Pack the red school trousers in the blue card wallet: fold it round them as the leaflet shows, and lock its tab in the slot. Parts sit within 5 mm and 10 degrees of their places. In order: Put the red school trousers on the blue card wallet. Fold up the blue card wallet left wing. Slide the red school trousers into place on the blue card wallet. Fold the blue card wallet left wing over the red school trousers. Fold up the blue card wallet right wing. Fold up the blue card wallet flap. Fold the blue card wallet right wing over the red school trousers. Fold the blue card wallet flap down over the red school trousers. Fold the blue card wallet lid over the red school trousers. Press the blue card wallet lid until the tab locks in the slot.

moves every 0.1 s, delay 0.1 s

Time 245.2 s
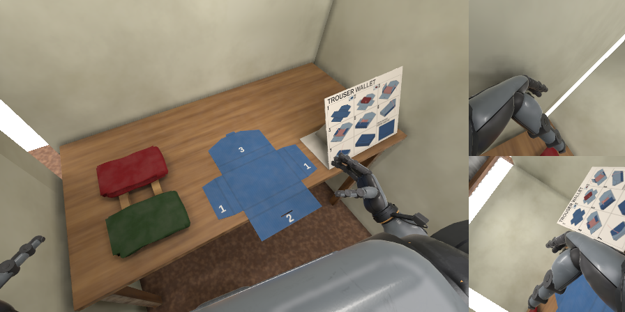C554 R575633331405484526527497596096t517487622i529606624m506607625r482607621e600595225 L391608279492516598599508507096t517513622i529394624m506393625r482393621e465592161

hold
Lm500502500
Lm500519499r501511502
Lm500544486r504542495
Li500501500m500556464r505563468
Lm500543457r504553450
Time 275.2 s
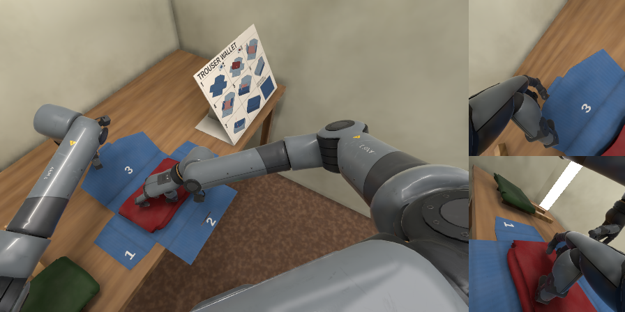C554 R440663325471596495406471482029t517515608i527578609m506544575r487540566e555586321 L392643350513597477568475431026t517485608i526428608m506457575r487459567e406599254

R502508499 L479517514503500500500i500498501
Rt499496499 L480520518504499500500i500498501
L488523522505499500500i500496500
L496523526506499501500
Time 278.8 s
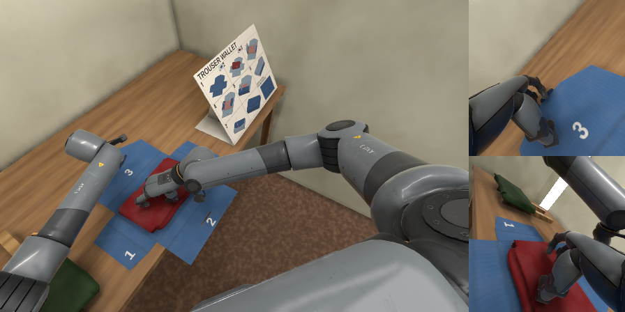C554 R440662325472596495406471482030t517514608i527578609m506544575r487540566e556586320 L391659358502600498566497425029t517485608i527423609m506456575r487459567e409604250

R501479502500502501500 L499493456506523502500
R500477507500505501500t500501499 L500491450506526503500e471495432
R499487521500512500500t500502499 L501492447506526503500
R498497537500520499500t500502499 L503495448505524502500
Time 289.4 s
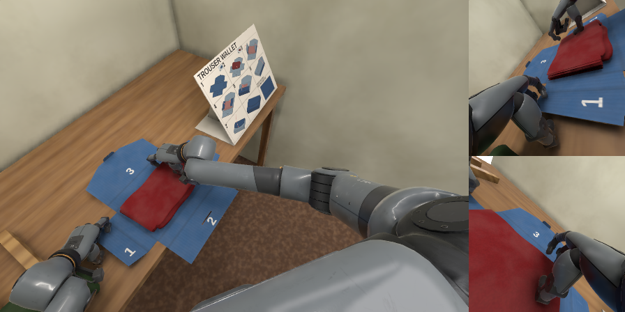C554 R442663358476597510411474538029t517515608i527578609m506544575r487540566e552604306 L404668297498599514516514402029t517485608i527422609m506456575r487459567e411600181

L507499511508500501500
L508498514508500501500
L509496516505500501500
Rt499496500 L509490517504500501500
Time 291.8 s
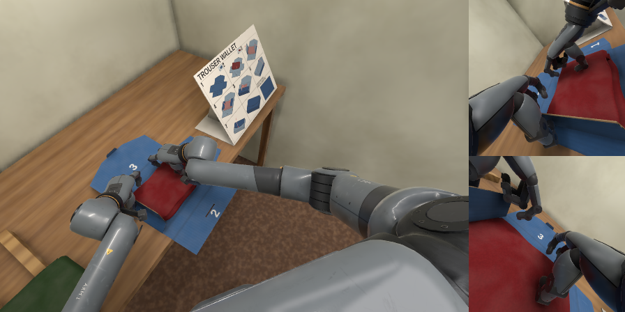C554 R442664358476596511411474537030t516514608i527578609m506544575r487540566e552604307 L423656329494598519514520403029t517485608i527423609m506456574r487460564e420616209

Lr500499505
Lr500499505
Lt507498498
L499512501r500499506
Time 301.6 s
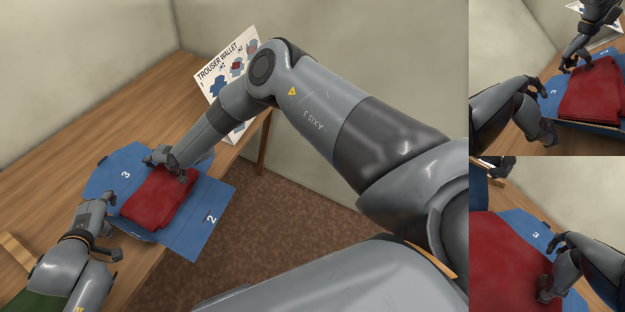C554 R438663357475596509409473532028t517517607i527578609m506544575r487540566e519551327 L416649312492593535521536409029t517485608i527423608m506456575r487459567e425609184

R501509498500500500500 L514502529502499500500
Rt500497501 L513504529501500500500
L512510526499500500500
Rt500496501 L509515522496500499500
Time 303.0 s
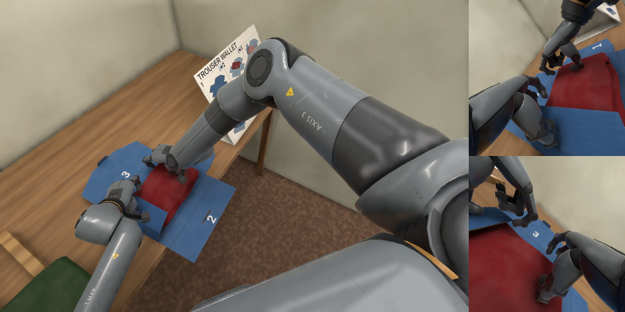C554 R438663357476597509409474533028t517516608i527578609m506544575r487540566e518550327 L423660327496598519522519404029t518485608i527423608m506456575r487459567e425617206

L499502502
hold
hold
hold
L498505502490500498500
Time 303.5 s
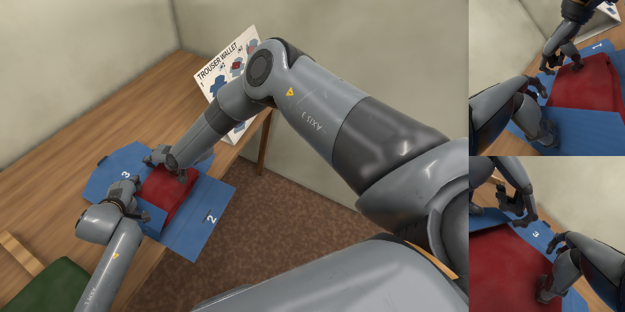C554 R438663357476597509409474533029t517516608i527578609m506544575r487540566e518550327 L423660327496598519522519404029t517485608i527423608m506456575r487459567e425617206

L497508502480500496500
Rt500494499 L497507501479497495500
Rt500494499 L496505497484493495500
Rt500494499 L494502491491485497500
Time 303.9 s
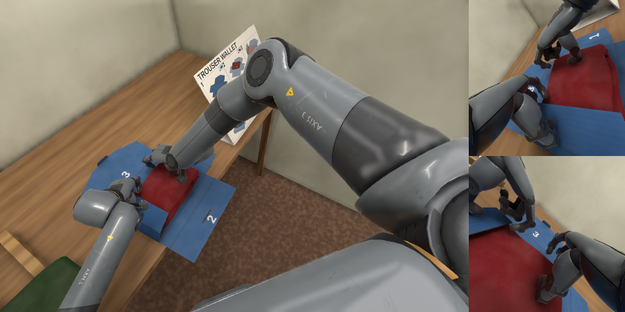C554 R438663357476597509409474533029t517515608i527578609m506544575r487540566e518550327 L423662326501600498524498403029t517485608i527423608m506456575r487459567e421617214

L493500487496478499500e514505496
L493500485498475499500e517505493
L493502485499478500500i500502500
Lt501501501
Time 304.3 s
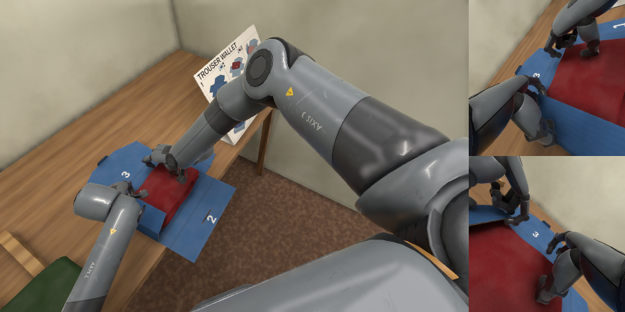C554 R438663357476597509409474533029t517515608i527578609m506544575r487540566e518550327 L420661320508599490553488416029t516484607i527421609m506456575r487459567e427619215

R502508497 L499505498501502501500
R502501497500499501500 L502505505502515502500i500503500
R502492497500497501500 L504504508503523502500t501502501i500504500
R501484499500495499500 L505503509501524501500
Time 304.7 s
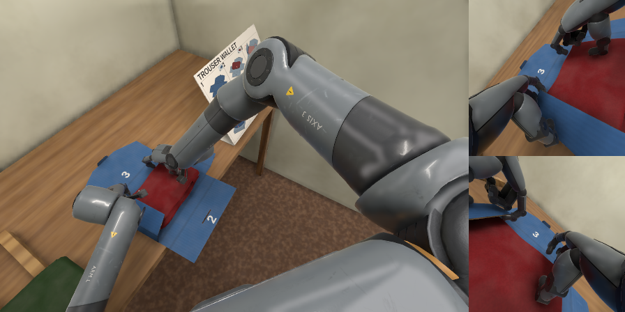C554 R439663356476597509409474532031t517514608i527578609m506544575r487540566e518549327 L420661320506599491550489414029t518484607i527421609m506456575r487459567e426618214

R500479501499493496500t500501499 L505500508498521500500
R501480502499492493500t500503499 L503501505491514497500i500499500
R502483504499491491500t500504499 L501503502485506496500t499499500
R503490506499491488500 L500505502487502497500
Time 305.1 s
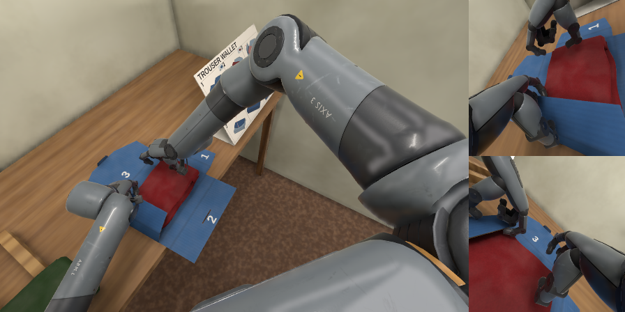C554 R440654357482598506404481522031t517513608i527578609m506544575r487540566e520541328 L421662323505598481522481405029t518486608i527424609m506456575r487459567e417615221

R503497507498491487500 L500506501493500498500
R503502506499493486500 L499508499497500499500
R504504507500494485500 L499509498i500498501
R502504507501496485500e484504493
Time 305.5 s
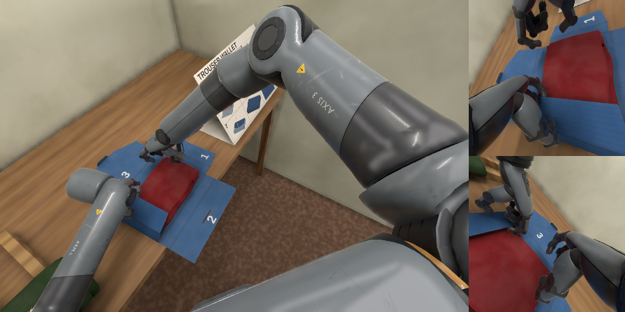C554 R442653359501600504401501511029t517515608i527578609m506544575r487540566e516541326 L421663323507596473521472406028t517485608i527424608m506457575r487459567e416615224

R502504507501497485500e487506494 Li500497501e498499500
R502504506501498487500e489507495
R502503506502499490500e492506497
R501503503501499494500 L498507497i500496502
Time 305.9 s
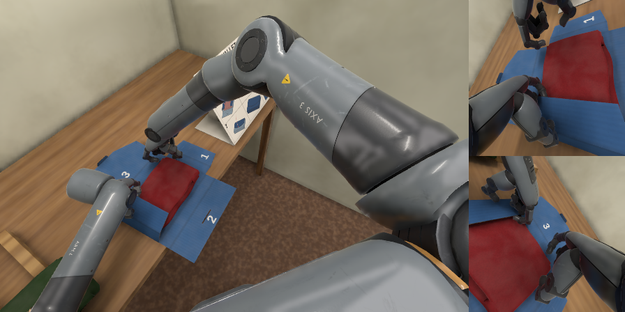C554 R444655362521598505402521507029t517515608i527578609m506544575r487540566e512544324 L421663323507596474521473406028t517485608i527424608m506457575r487459567e416615224

hold
R499501501500500500500 L499507498
Li500496503
Lm500499501
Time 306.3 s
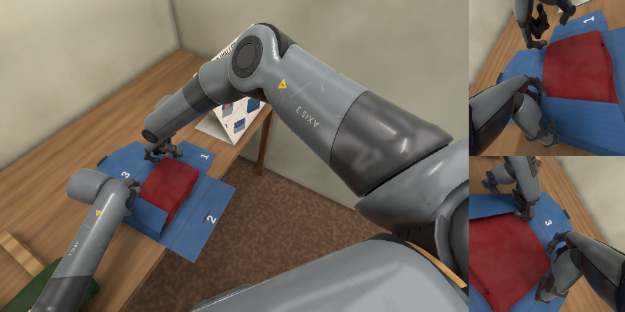C554 R444655363524597506403524507029t517515608i527578609m506544575r487540566e512544324 L421663323507596474521473406028t517485608i527424608m506456575r487459567e416615224

Re508503504 Li500495503
R500501501e516509508 L499508498
Re520515510
Re520518509
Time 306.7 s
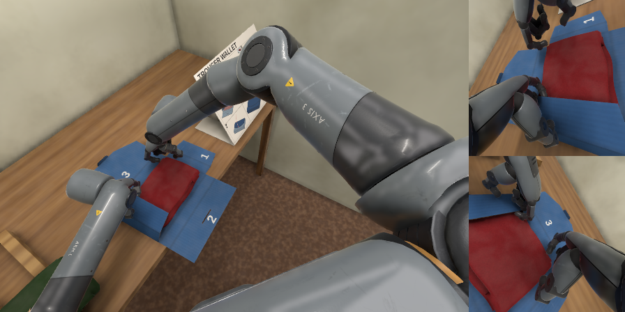C554 R444655363524597506403524507029t517515608i527578609m506544575r487540566e515546326 L421663323507596474521473406028t517485608i527424609m506456575r487459567e416615224

Re520519507 Li500495503
Re520524506 Li500494503
Re521526503
Re517529501
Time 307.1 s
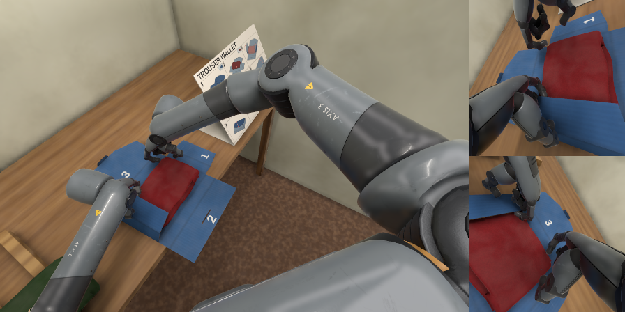C554 R444655363524597506403524507029t517515608i527578609m506544575r487540566e524554329 L421663323507596474521473406029t517485608i527423609m506456575r487459567e416615224

Re516530498
R499501501e514532495
Re511532492
Re507532490 Li500493503
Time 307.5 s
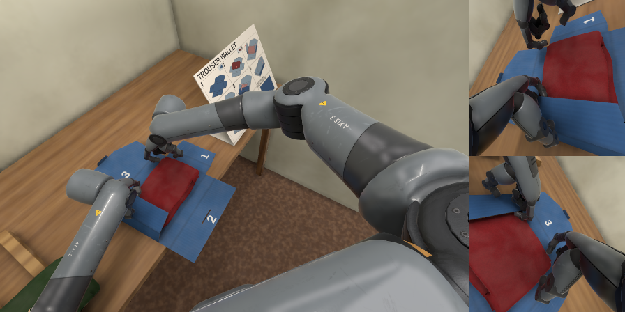C554 R444655363524597506403524507029t517515608i527578609m506544575r487540566e531567328 L421663323507596474521473406029t517485608i527423609m506456575r487459567e416615224

Re504532488
Re501532485
R499502502e499526485
Re498514491 Lm500500499
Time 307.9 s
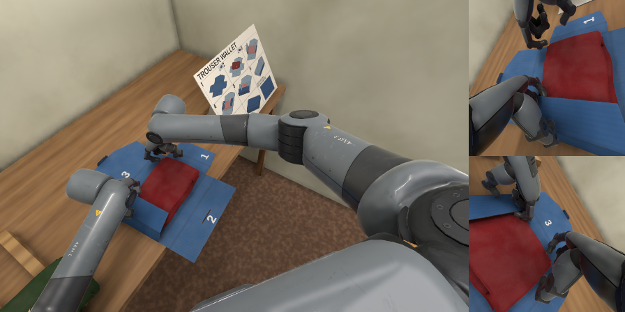C554 R444655363524597506403524507029t517515608i527578609m506544575r487540566e533581323 L421663323507596474521473406029t517485608i527423609m506456575r487459567e416615224

hold
hold
R501501501500501501500
R511504502500506506500 Lm500500501
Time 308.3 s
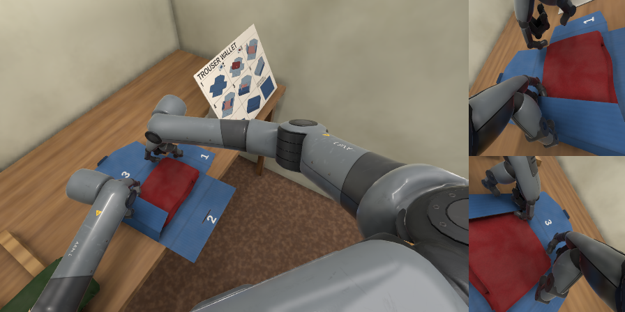C554 R444655363523597506403523507029t517515608i527578609m506544575r487540566e534584320 L421663323507596474521473406029t517485608i527423609m506456574r487459567e416615224

R523507504501511511500
R531509505501514514500 Li500492503
R533510504501515516500
R533510504500516516500 L499507499498498500500
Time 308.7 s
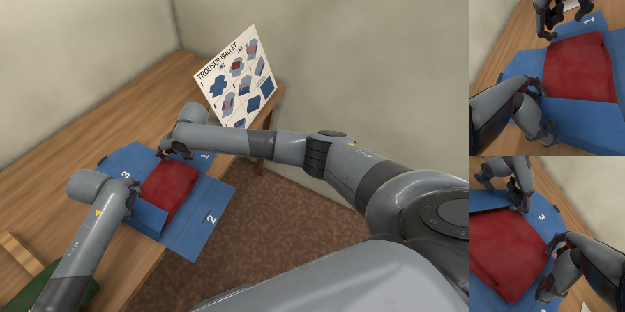C554 R454657364508600505403507523029t517515608i527578609m506544575r487540566e548590319 L421663323507596474521473406029t517485608i527423609m506456575r487459567e416615224

R532510504500515515500 L500506499500497500500
R525513503501511512500 L501503501503495501500
R516516502501507508500 L503501503506492502500
R507518501500504504500 L504500503505486503500i500493501
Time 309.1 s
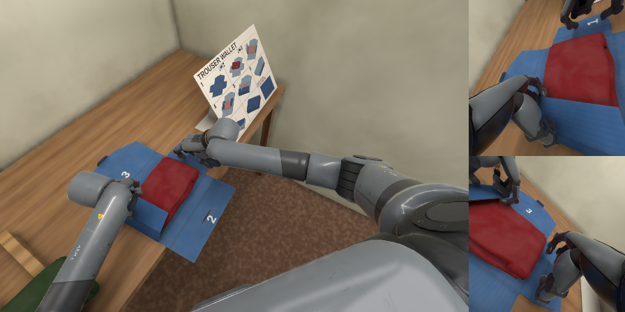C554 R465662365490599506409488541029t517515608i527578609m506544575r487540566e566598309 L422663324507597479526477406030t517485608i527421610m506456575r487459567e417615222

R502518501 L505500502503480502500
R500516500 L506500502502476501500i500498500
R500513500 L507501502501473501500i500501500
R500509500 L507501501500473500500i500503499
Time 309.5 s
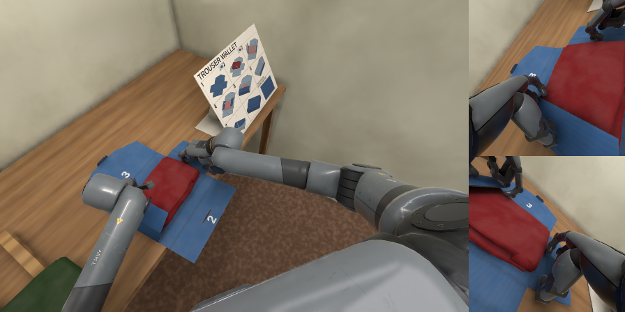C554 R467669364488599506411486543029t517515608i527578609m506544575r487540566e567601305 L424662324510598486553483417032t517485608i527416611m506456575r487459567e425618221

R500506500 L505500500500476500500i500504499
L501500497500483501500t501500499i500505498e509502503
L498501494500491501500
L495502492i500503499e495500493
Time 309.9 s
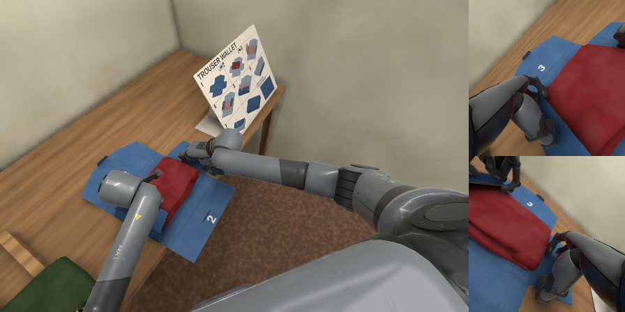C554 R466670365488599506411486543028t517516607i527578609m506544575r487540566e565601306 L426662324514598489575483437030t517484608i527420610m506456575r487459567e432620224

L494502490t501501500i500504499e495499490
R500505499500498500500 L493501489500499500500e496499488
R499505499500496500500t499499500 L493502489i500505499
R499505499500495500500t500499501 L494502491t502501500
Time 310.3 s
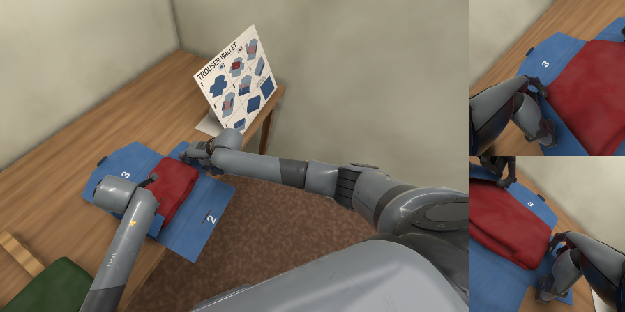C554 R466670365488599506410487541028t517516607i527578609m506544575r487540566e565601306 L424662320515598489576482438030t516485608i527420610m506456575r487459567e431620221

R500505499500495500500 L496502494i500505498
R500505499500495501500t500499501 Lt503501500
R500505498500495501500t499498501
R500505498500496500500i500499501 Li500504498
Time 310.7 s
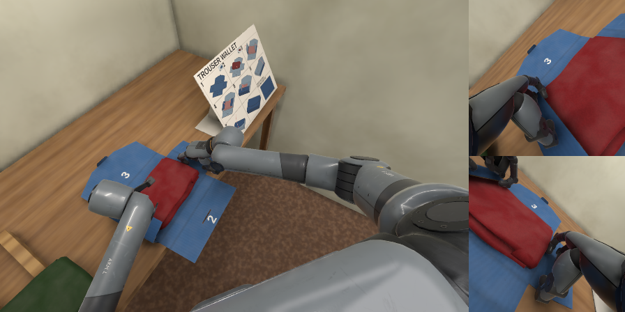C554 R466670364487599505407486534029t518515608i527578609m506544575r487540566e566598309 L423662318515598489576482438029t517485608i527422609m506456575r487459567e430620218

R501505499500497500500
hold
Lt501500500
Li500502500
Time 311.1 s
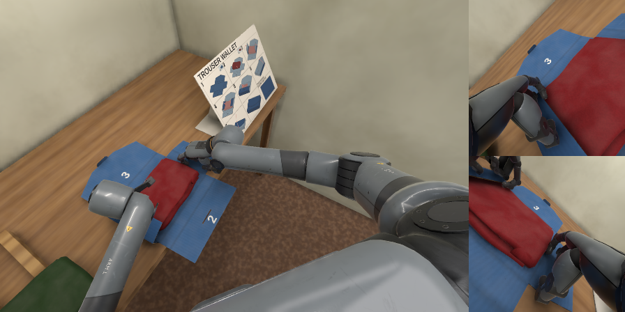C554 R466670364487599505406487532029t518515608i527577610m506544575r487540566e566597310 L423662318515598489576482438029t518485608i527424608m506456575r487459567e430620218

hold
R501505499500499500500i500500499 Lt500500501i500501500
R501505499500498500500 L499500498t499500500i500501500
R501505499500497500500 L499500496
Rt498499501 L499501498500499501500i500500501
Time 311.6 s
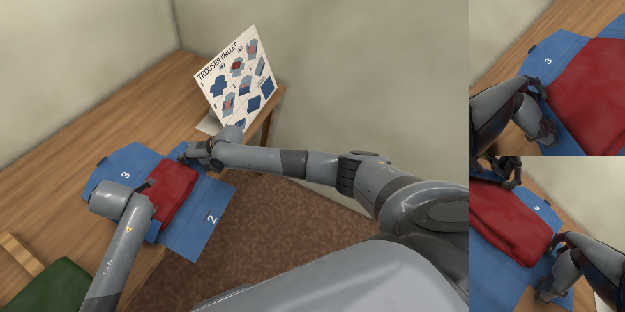C554 R466670364487599504406487531029t518515608i527577609m506544575r487540566e566597310 L423662317514598489576482438028t518485608i527424608m506456575r487459567e430620217

R501504499500500500500 L501501502
R502499500500504500500 L504501508500501500500
R502493502500509500500i500501500 L505500511500503500500
R502486504500516501500 L503500510500510500500i500500499
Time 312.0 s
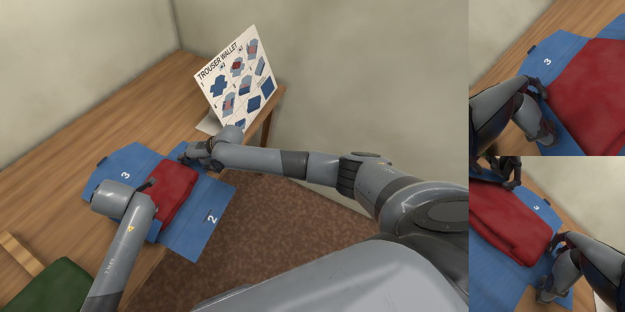C554 R466669364488599504407487534029t516514609i527577609m506544575r487540566e566597310 L424663318514598489576482438029t517485608i527424609m506456575r487459567e431620218

R502482506500522500500t501501499 L501500506501518500500i500499499
R502486510498526498500 L498499503501523500500i500499500
R502493513495528497500 L497500502501526500500
R501500516493529496500 L496500503501527500500t500499500
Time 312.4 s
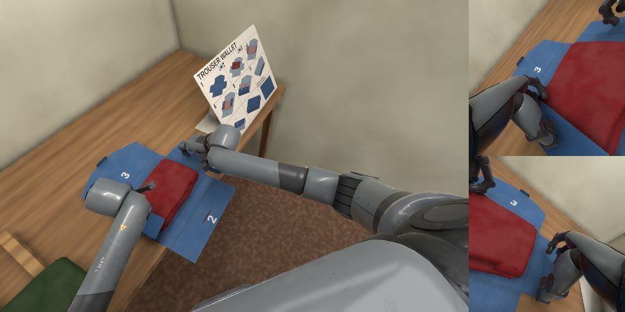C554 R467663368492600504426491567029t517515608i527578609m506544575r487540566e563606301 L423662321509599486552483416029t517485608i527423609m506456575r487459567e423618218

R500502518492529495500 L496500504499526500500
R499502519492529495500 L497501504495520498500
R498502519493529495500 L498501503491514497500
R497502519493530495500 L499504501491507497500
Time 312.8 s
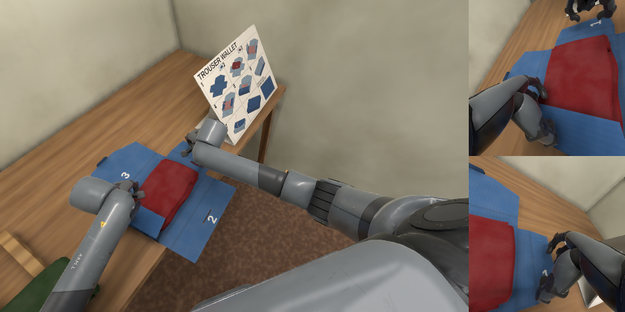C554 R468664376498600494461504592029t517515608i527578609m506544575r487540566e549608300 L422662322506597477524477406028t518484608i527423609m506456575r487459567e415615221

R496502519492529496500e464485516 L499507500494502498500
R496503518493526496500e468479520 L499508499496500499500t499501500i500499500
R498505517494522496500e468480515 L499509498i500497501
R498509511497513497500
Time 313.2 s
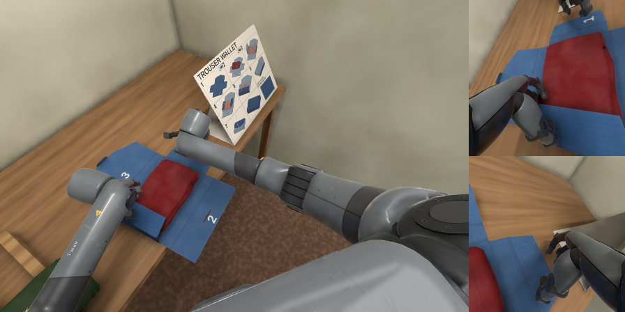C554 R466665383499599484499516599029t517515608i527578609m506544575r487540566e534600307 L421663323507596473522472407028t517485608i527425607m506456575r487459567e414614224

R498512505499505499500 Li500496502
R499512501 Li501495502
R500508501 Li500495503
R499505501500500500500 Li500494503
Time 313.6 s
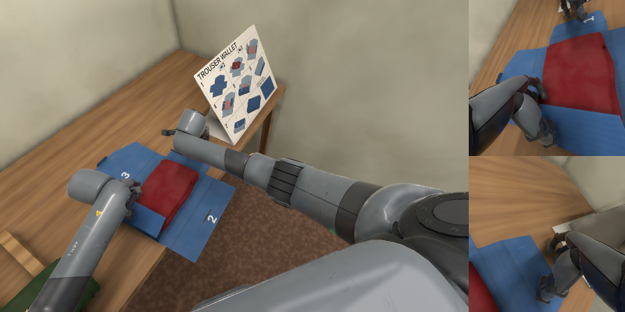C554 R466669384500599483504517599029t517515608i527578609m506544575r487540566e530599307 L422663323507596473522472406028t517485608i527425607m506456575r487459567e414614224

hold
R499501501i500500501 Li500494503
Li500493503
Li501493504
Lt501500500
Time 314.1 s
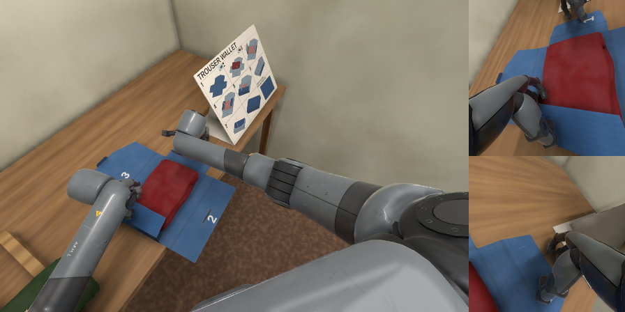C554 R466670384499599483504517599029t517515608i527577609m506544575r487540566e529599307 L421663323507596473522472406028t517485608i527424608m506456575r487459567e414614224

R499501499 Li501492504
R497501496
R496501494
R496501495 Li501491504
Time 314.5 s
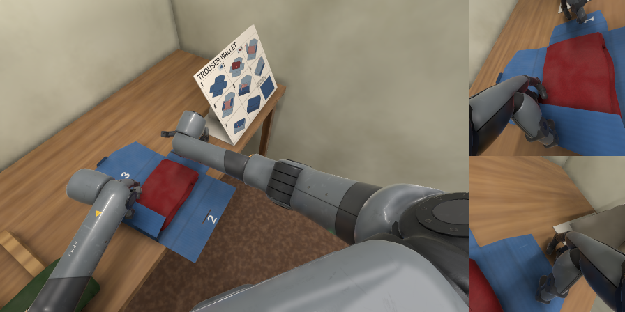C554 R465670383499599483504517599029t517515608i527578609m506544575r487540566e530599307 L421663323507596473522472406028t517485608i527424608m506456575r487459567e414614224

R497501497
hold
Ri500498499 Li501491503
Li501490503
hold
R498499500i500497499
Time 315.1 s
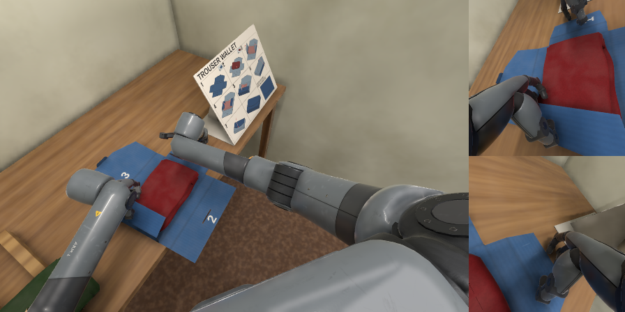C554 R465670382500599483504517599030t517515608i527579609m506544575r487540566e530600306 L421663323507596473522472406028t518485608i527424609m506456575r487459567e414614224

R498496499 Li501489503
R497491498
R497488498i500496499 Lt499500500
R496485496i500495499
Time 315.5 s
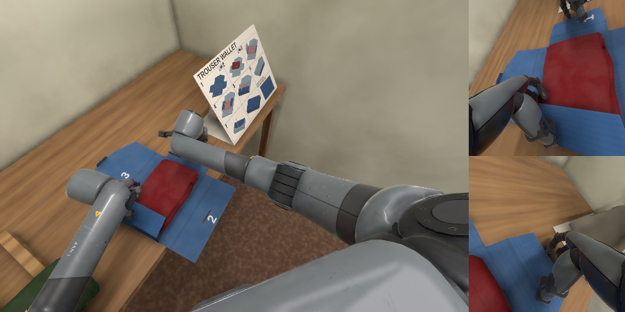C554 R465666381499599483504517599030t517515608i527580609m506544575r487540566e531600306 L421663323507596473522472406029t518485608i527424609m506456575r487459567e414614224

R494484493e507501502 Li501489503
R492485488i499494499e509499504 Li501488503
R489487483i499493499e509498505
R487489481e508498505 L499508498t500500501
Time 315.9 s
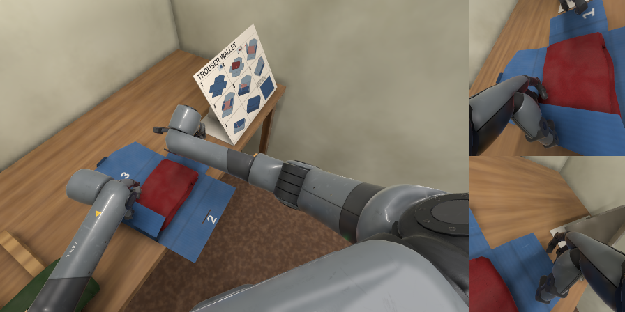C554 R463659378499599484505516599030t517515608i527580609m506544575r487540566e534601307 L421663323507596473522472406029t517485608i527424609m506456575r487459567e414614224

R488492482i499493499e505499504
R494496490e503499502
R501496504i500497501 L499509500
R506496514i500502501
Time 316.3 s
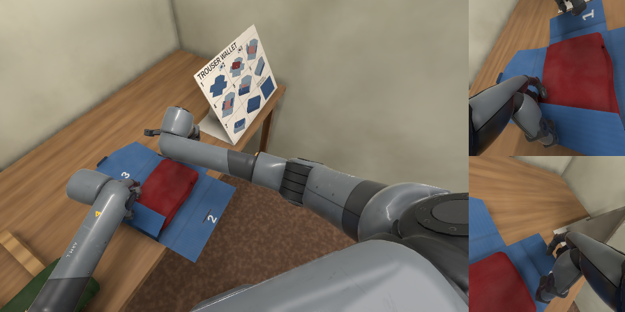C554 R460656373499599484504516599026t517515608i526573608m506544575r487540566e537600309 L422663323507596473521472406029t517485608i527422609m506456575r487459567e414614224

R507497516i500504501e499498502
R505500513i500504501
Ri500503500 Lt500500499
R500501503
